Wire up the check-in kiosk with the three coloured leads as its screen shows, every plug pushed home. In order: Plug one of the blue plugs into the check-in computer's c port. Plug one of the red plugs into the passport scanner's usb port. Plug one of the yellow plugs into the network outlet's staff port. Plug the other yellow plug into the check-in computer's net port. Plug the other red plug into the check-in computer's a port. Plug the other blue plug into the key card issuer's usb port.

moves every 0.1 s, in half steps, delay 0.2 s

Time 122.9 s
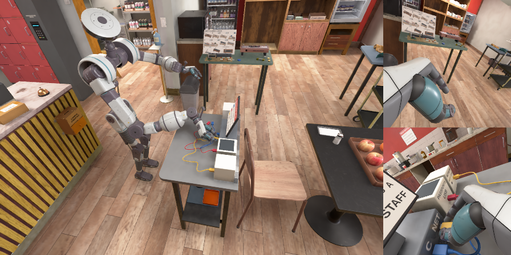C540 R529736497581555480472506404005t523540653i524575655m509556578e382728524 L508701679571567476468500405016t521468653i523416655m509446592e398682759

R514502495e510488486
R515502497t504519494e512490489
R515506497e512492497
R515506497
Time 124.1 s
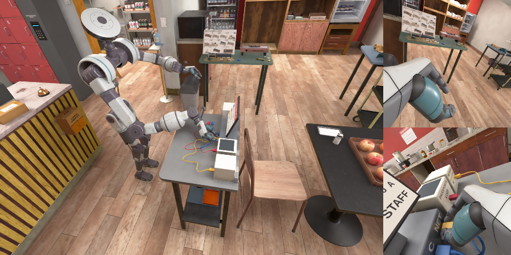C540 R530736497581555480472506404004t520541653i524575655m509556579e384726521 L508701679571567476468500405016t521468653i523416655m509446592e398682759

hold
Rt502514496i503485495
Rt501505499i501495499
Rt500499500i500501500
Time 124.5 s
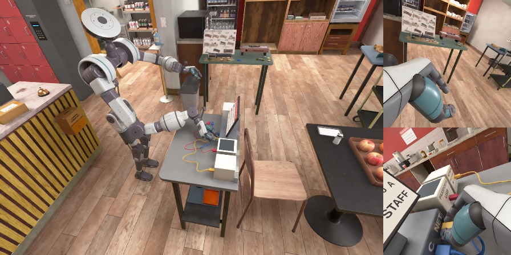C540 R530736497581555480472506404005t520541653i524576655m509556579e383727521 L508701679571567476468500405016t521468653i523416655m509446592e398682759

hold
Rt500499500
Rt501499500i500500499
Rt501497500i500502500
Rt501496500
R500502500
R493502500498496501500t501496500
R486502500494492502500
R483504500492492503500t500500501m500499503
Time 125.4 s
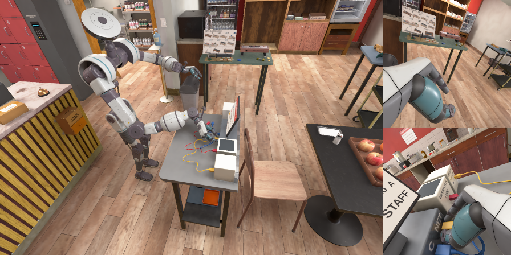C540 R530736497581555480472506404010t520537652i524579655m509556579e383727521 L508701679571567476468500405016t521468653i523416655m509446592e398682759

R483504500492492503500i499501500m500498508
Rm500498509
R496502501498498501500m500500503
R501498502m500499505
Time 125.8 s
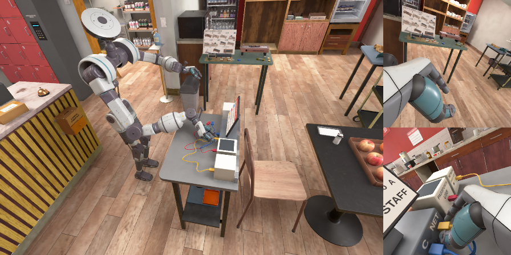C540 R526737497581556482478500402011t521535653i523580655m509555584e378728518 L508701679571567476468500405016t521468653i523416655m509446592e398682759

Rm500499504
hold
Rm500500503
Rm500501502
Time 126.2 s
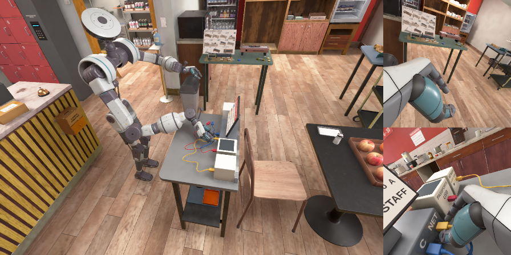C540 R526737497581556482478500402011t521536653i523580655m509553589e378728518 L508701679571567476468500405016t521468653i523416655m509446592e398682759

R501500497
hold
hold
hold
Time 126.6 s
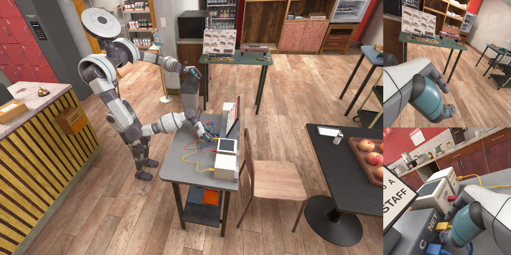C540 R526737497581556482478500402011t521536653i523580655m509554592e378728518 L508701679571567476468500405016t521468653i523416655m509446592e398682759

Rt500504500i500496500
Rt501506500i501494500
Rt501501500i501494500
Ri501494500
Rt500505499i500496499
Rt501514496i502490496m500500498
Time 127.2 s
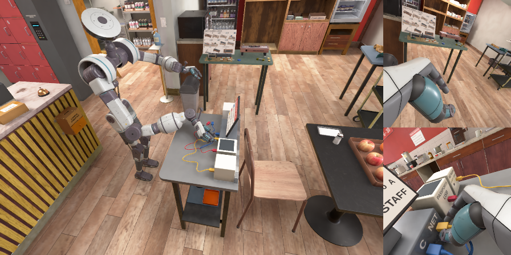C540 R526737497581556482478500402007t521538654i524576655m509554592e378728518 L508701679571567476468500405016t521468653i523416655m509446592e398682759

Rt502522494i503484494m500499496
Rt502523493i503482493
Rm500500496
Ri503481493m500500496
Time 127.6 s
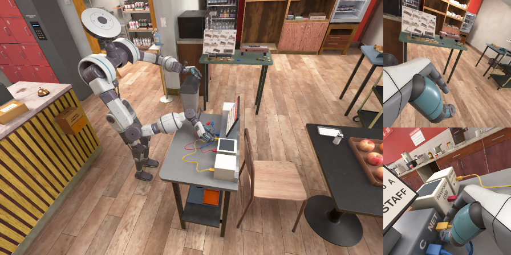C540 R526737497581556482478500402004t521539653i524574655m509554591e378728518 L508701679571567476468500405016t521468653i523416655m509446592e398682759

Rm500500496
Rm500500496
R502500499502500499500
R506500498504502499500m500500496
